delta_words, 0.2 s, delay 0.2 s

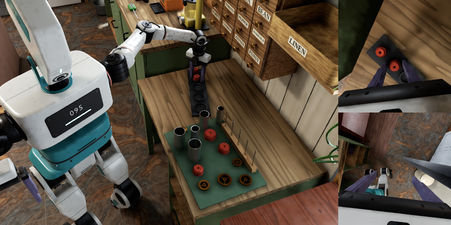R -427 732 354, 0 100 1, -84 0 -54, 128. L 136 1095 1320, 0 100 1, 84 0 -54, 55. Base. Camera 1128, -1 72 69, 100 2 0

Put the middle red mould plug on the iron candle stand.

R right 0 L left 1 up 32 near 3 open 6 B500500500
